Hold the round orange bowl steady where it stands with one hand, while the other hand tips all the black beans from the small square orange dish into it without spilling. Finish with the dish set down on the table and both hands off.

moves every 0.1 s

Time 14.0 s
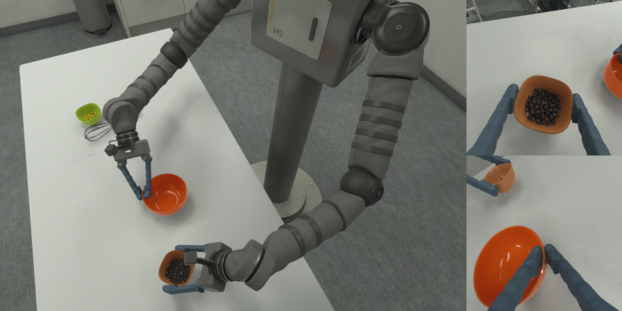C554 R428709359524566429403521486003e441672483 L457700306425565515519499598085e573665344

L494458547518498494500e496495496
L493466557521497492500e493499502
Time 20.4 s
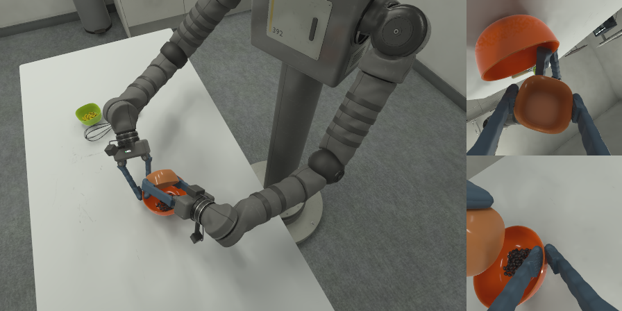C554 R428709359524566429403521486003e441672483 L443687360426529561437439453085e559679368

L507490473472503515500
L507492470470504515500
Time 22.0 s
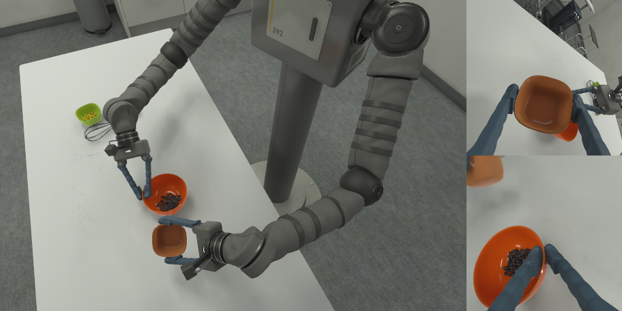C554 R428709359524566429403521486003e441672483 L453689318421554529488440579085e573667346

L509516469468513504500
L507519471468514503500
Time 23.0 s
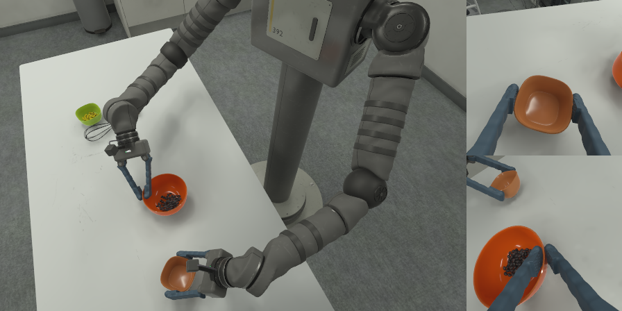C554 R428709359524566429403521486003e441672483 L457710304425564514518500598085e574664343

L500516500
L500510500
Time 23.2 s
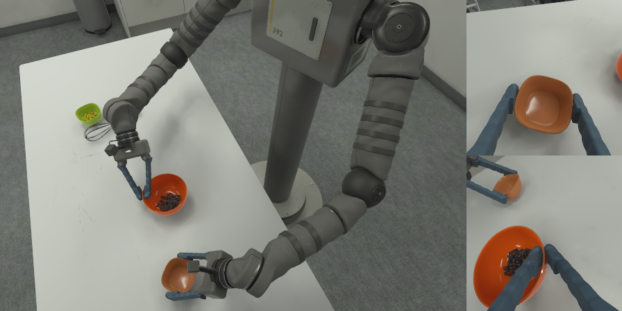C554 R428709359524566429403521486003e441672483 L457712304425565514518500598085e574664344

hold
hold
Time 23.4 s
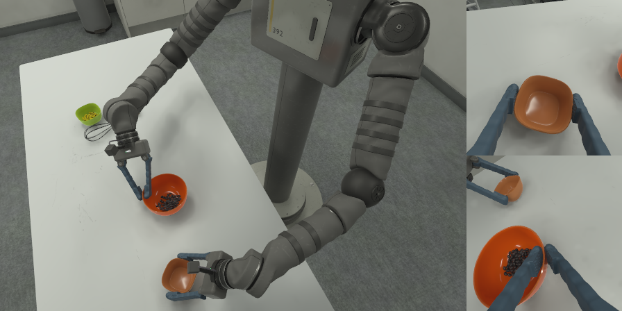C554 R428709359524566429403521486003e441672483 L457713304425565514518500598085e574665344

hold
R500500500500500500540 L500501500500500500539
R500500500500500500540
R500500500500500500540
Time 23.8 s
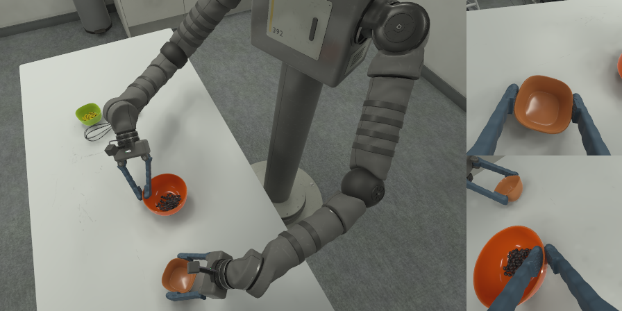C554 R428709359524566429403521486003e441672483 L457713304425564514518500598085e573665344

R500500500500500500540
R500500500500500500540
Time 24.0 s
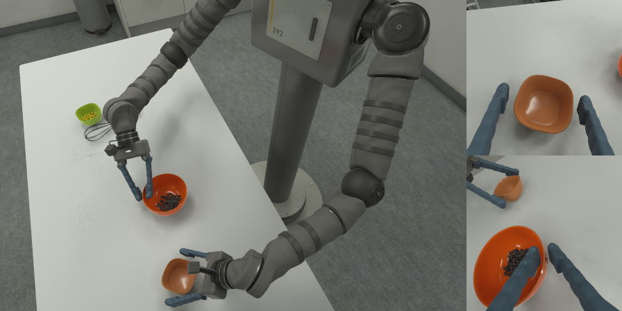C554 R428709359524566429403521486026e441672483 L457713304425565514518500598124e573665344

R500500500500500500529
hold
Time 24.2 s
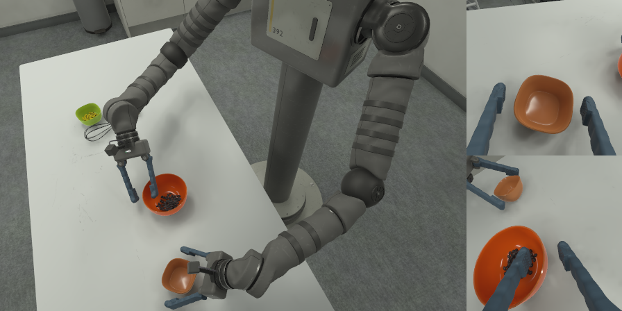C554 R428709359524566429403521486046e441672483 L457713304425565514518500598124e573665344

hold
hold
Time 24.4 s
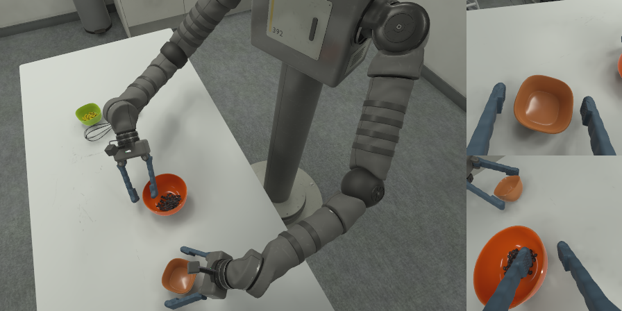C554 R428709359524566429403521486045e441672483 L457713304425565514518500598124e573665344

hold
hold
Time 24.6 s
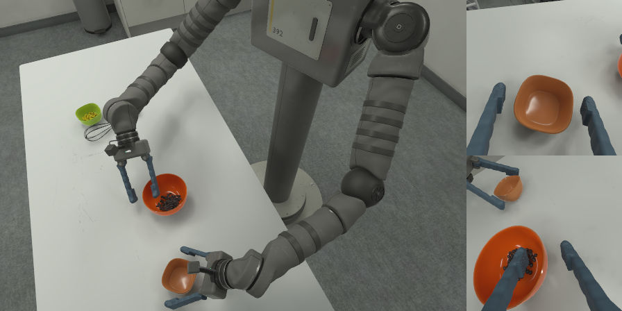C554 R428709359524566429403521486055e441672483 L457713304425565514518500598124e573665344

hold
R499495504 L504495499
R497487510e497499509 L511487498e511501498
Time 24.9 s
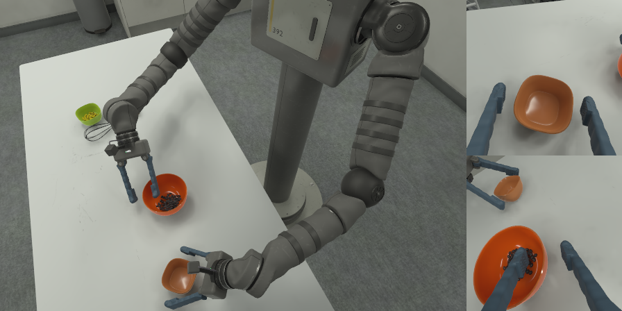C554 R428708359524566429403521486055e441672483 L457713304425565514518500598124e574665344

R494477518 L519477496
R492469524 L525469496
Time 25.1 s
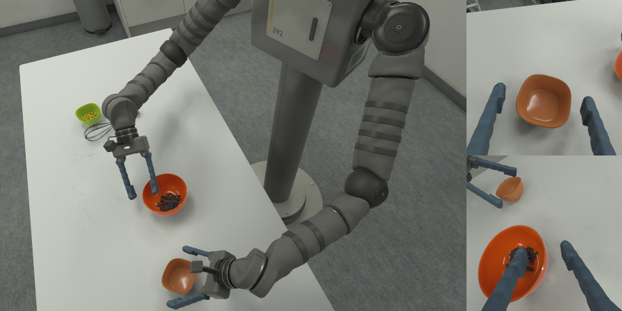C554 R427705361524566429403521487055e440672486 L460710303425565514518500598124e576665343

R491463527 L528463494
R491460528 L530461495
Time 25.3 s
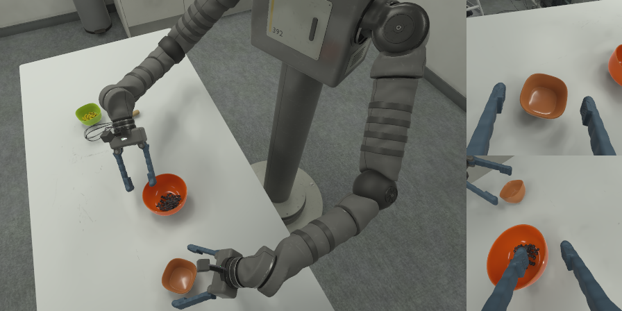C554 R426700366524566429403520487055e438670490 L464704302425565513517500598124e582664342

R491460528500500500540 L530461495
R491463526500499500540 L528463495
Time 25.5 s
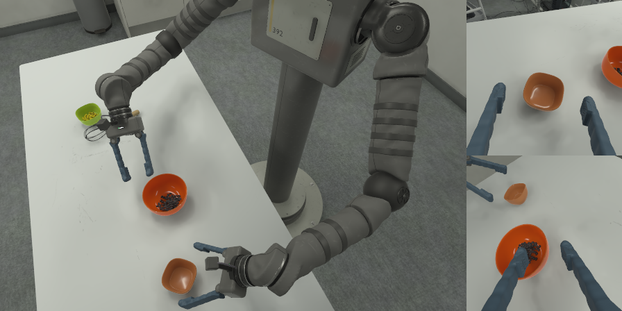C554 R424693370524566429403520487055e435667494 L469698301425565513517500598124e587662340

R492466524500499500540e489487518 L525466496
R493469520500499499540 L522469496
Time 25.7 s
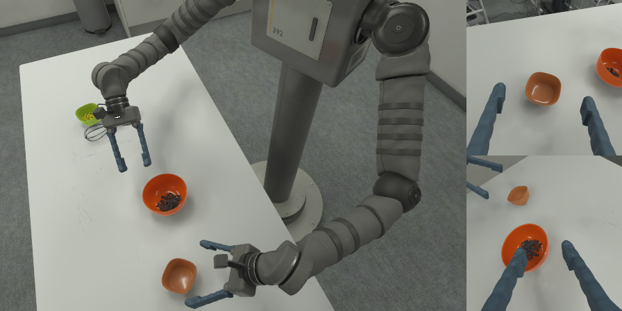C554 R423687374524566429403520486069e433665497 L474692301425565513517500598124e592660338

R495476516500500499540 L517476497
R497485510500500499529
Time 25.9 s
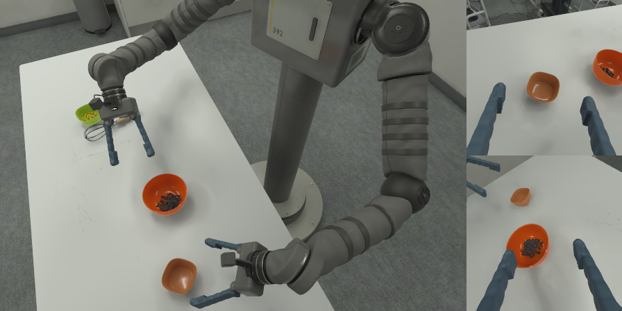C554 R422683377524566429403521486095e432663499 L477687300425565513517500598124e595659337

L504494500
hold
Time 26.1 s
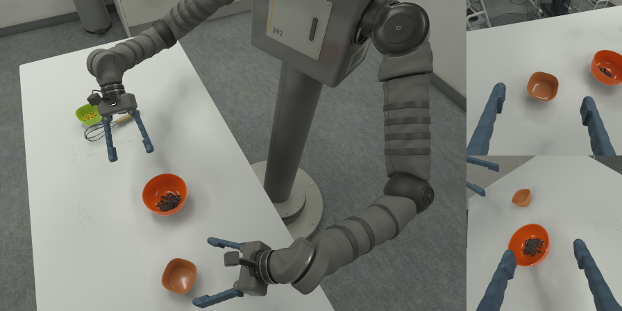C554 R422681379524566429403521486104e432662500 L478686300425565513518500598124e596658336

hold
hold
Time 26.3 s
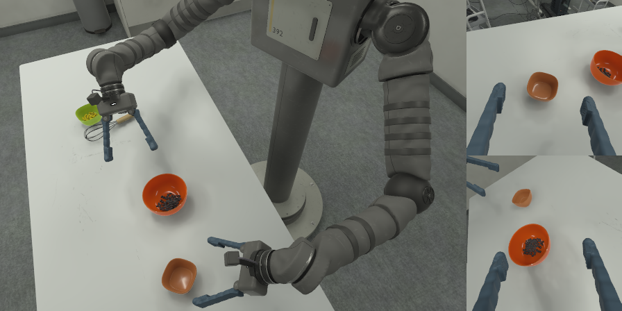C554 R422681379524566429403521486124e432662500 L478686300425565514518500598124e596658336

hold
hold
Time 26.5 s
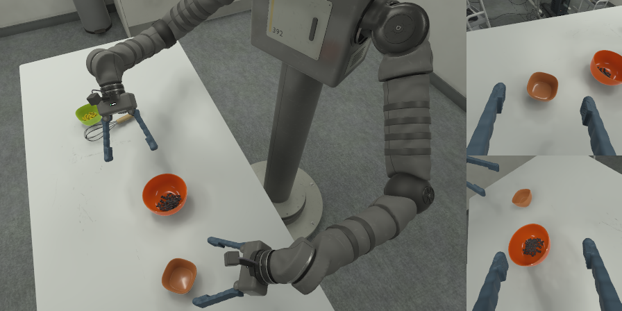C554 R422681379524566429403521486124e432662500 L478686300425565514518500598124e596658336

hold
hold
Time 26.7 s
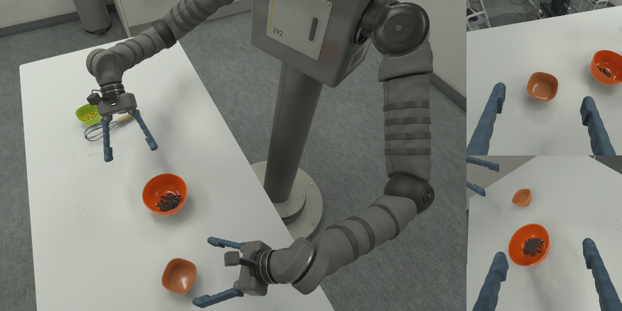C554 R422681379524566429403521486124e432662500 L478686300425565514518500598124e596658336

hold
hold
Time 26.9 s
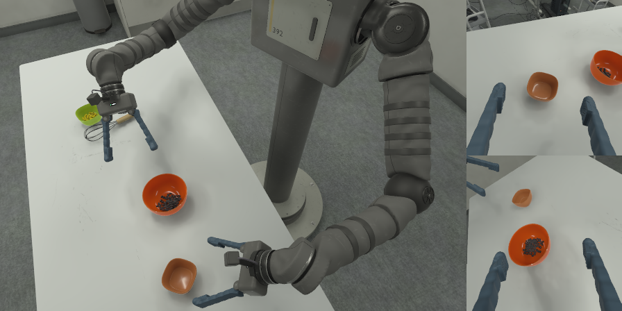C554 R422681379524566429403521486124e432662500 L478686300425565514518500598124e596658336

done
